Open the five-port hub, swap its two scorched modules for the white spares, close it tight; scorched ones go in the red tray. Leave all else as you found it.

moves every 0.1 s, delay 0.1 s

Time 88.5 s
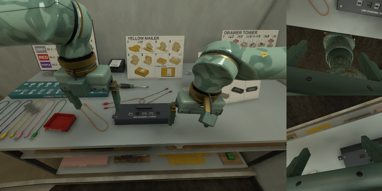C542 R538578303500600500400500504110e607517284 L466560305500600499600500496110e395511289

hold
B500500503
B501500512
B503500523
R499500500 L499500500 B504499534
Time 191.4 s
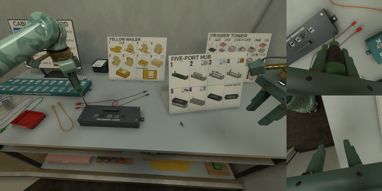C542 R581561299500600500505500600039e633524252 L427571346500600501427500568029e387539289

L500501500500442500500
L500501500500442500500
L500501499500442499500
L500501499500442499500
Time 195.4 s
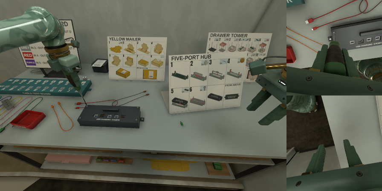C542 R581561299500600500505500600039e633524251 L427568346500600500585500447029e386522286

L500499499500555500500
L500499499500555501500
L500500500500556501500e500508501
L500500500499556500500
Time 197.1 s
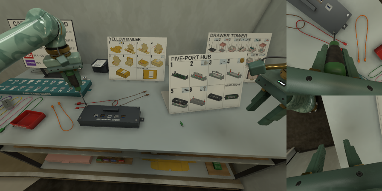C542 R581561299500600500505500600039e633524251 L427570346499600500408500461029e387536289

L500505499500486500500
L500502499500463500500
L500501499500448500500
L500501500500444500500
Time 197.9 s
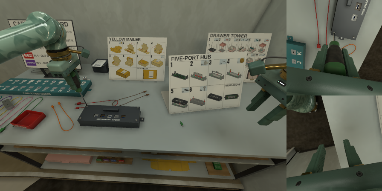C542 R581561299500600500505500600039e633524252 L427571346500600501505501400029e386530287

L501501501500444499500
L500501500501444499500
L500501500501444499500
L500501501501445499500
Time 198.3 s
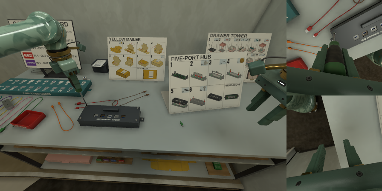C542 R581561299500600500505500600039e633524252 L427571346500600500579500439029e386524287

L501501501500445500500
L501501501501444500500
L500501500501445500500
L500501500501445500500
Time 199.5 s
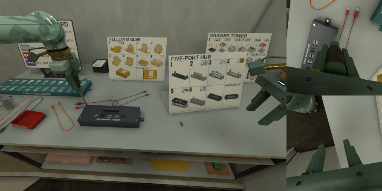C542 R581561299500600500505500600039e633524252 L427571347500600500483500599029e390509284

L500501500500482500500e512479498
hold
hold
L499501499500500500500
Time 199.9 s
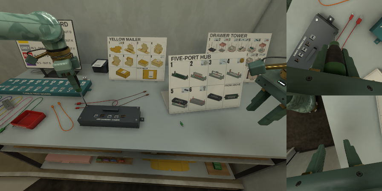C542 R581561299500600500505500600039e633524252 L427571347500600500462500592029e393502283

hold
hold
L500496500
L500492500500505501500
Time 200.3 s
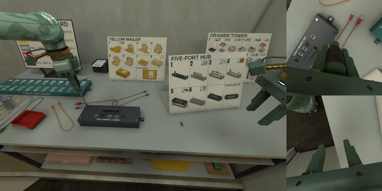C542 R581561299500600500505500600039e633524252 L427571347500600500461500592029e393502283

L501493499500525500500e494510501
L501496499500545500500e490520504
L499500500500554500500
L499500500499555500500
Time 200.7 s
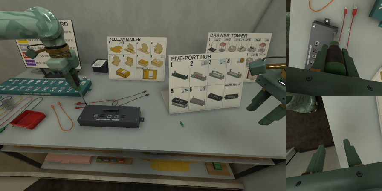C542 R581561299500600500505500600039e633524251 L427568346500600500508500600029e391506283

L500499499499555500500
L501499499500556500500
L500500500500556500500
L500500500499555500500
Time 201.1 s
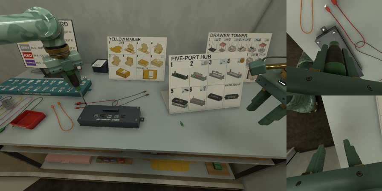C542 R581561299500600500505500600039e633524251 L427569346500600500580500559029e388513284

L500499499499555500500
L501499499500556500500
L500499499500555500500
L500500499500555500500
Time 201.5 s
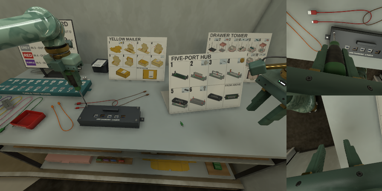C542 R581561299500600500505500600039e633524251 L427569346500600500598500479029e387519286

L500500500500556500500
L500499500499555501500
L500499499499556501500
L501500499500556500500
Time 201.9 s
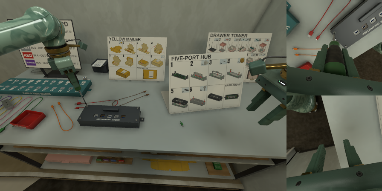C542 R581561299500600500505500600039e633524251 L427568346499600500548500412029e386525287

L500500499500555500500e500509502
L499499499499555500500
L500499500499555500500
L501500500500555500500
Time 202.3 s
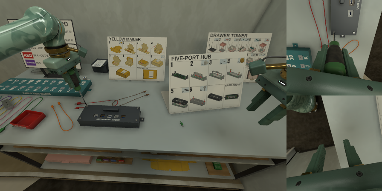C542 R581561299500600500505500600039e633524251 L427569346500600500465500406029e386529288

L500500499500555500500
L500499499500552500500
L500499500500532500500
hold
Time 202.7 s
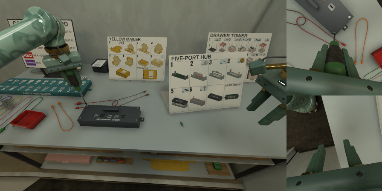C542 R581561299500600500505500600039e633524251 L427569346500600500409500458029e387535289

hold
L500499499500500500500
hold
L500500499
L500501499
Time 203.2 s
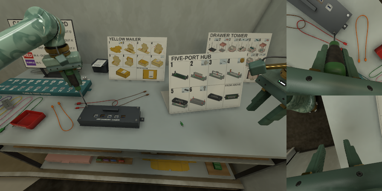C542 R581561299500600500505500600039e633524251 L427569346500600500408500462029e387535289

L500502499
L499505500
L499506500500497500500
L500504499500478500500
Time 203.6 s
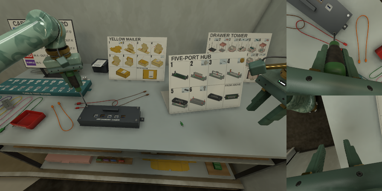C542 R581561299500600500505500600039e633524251 L427571346500600500408500461029e387536289

L500501499500458500500
L500501499500449500500
L500501500500448500500
L500502499500448500500
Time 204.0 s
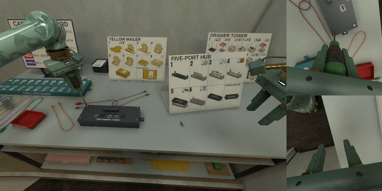C542 R581561299500600500505500600039e633524252 L427571346500600501448500415029e386533288

L500502499500448500500
L500502500500448500500
L500502500500448499500
L500502500500449500500
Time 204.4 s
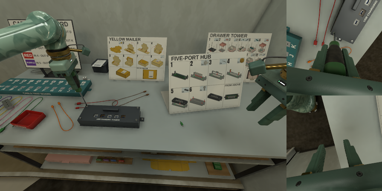C542 R581561299500600500505500600039e633524252 L427571346500600500525500403029e386528287

L501502500500448500500
L501502500501448500500
L500502500501449500500
L500502500501449499500
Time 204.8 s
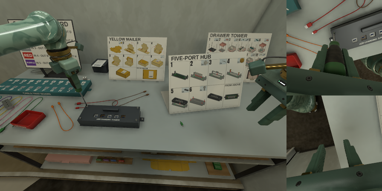C542 R581561299500600500505500600039e633524252 L427571346499600500587501451029e386523286

L500501500501448499500
L500501500501448500500
L500499500500448500500
L500498500500448500500
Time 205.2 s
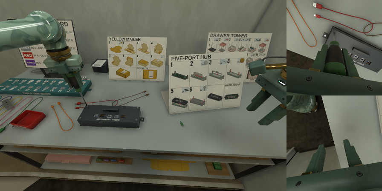C542 R581561299500600500505500600039e633524252 L427571346499600500596501528029e387518285

L500497500501452500500
L500497500501471500500
hold
L500499500500499500500
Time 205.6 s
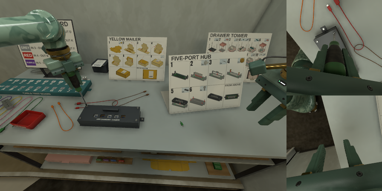C542 R581561299500600500505500600039e633524251 L427570346500600500567500575029e388513285

hold
hold
L499499499500502500500
L499499500500504500500
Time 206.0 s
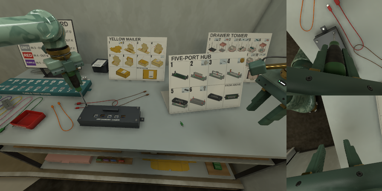C542 R581561299500600500505500600039e633524251 L427570346500600500567500575029e388513285

L499498500500506500500
L500497499500506500500
L500496499500505500500
L500495499500504500500
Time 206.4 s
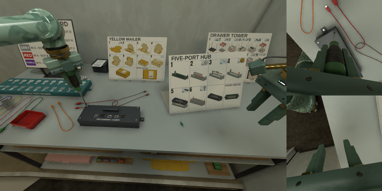C542 R581561299500600500505500600039e633524251 L427569346500600500572500569029e388514285

L500490499
L500486499500505500500
L501487499500525500500
L500491498500546500500
